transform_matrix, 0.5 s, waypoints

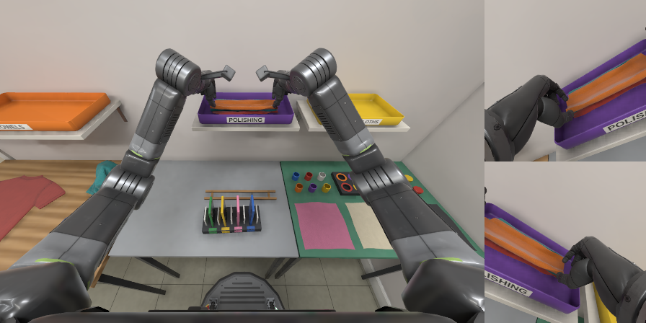R 613 -114 435, 36 11 -93, 93 0 37, 12, tips 15 27 125, 15 66 125, 7 43 74, -10 40 66, -21 39 59. L 613 99 435, 36 -10 -93, -93 0 -37, 12, tips 15 -28 124, 15 -66 125, 6 -44 74, -10 -40 66, -21 -39 59. Base. Head 0 47. Camera 73 0 701, 68 0 -73, 0 -100 0
right matrix: -0.041 0.930 0.365 0.613 0.994 0.002 0.106 -0.114 0.098 0.367 -0.925 0.435; gripper: 0.012; thumb: 0.015 0.027 0.125; index: 0.015 0.066 0.125; middle: 0.007 0.043 0.074; ring: -0.010 0.040 0.066; little: -0.021 0.039 0.059
left matrix: -0.035 -0.931 0.364 0.613 -0.995 -0.003 -0.103 0.099 0.097 -0.365 -0.926 0.435; gripper: 0.012; thumb: 0.015 -0.028 0.124; index: 0.015 -0.066 0.125; middle: 0.006 -0.044 0.074; ring: -0.010 -0.040 0.066; little: -0.021 -0.039 0.059
base: 0.000 0.000 0.000
head: -0.001 0.822

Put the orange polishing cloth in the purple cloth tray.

right matrix: -0.033 0.939 0.343 0.609 0.994 -0.003 0.105 -0.114 0.100 0.345 -0.933 0.449; thumb: 0.015 0.027 0.124; index: 0.015 0.065 0.125; middle: 0.007 0.044 0.074; little: -0.021 0.039 0.060
left matrix: -0.033 -0.938 0.346 0.610 -0.995 -0.003 -0.103 0.099 0.098 -0.348 -0.932 0.449; index: 0.015 -0.067 0.125; little: -0.021 -0.040 0.059
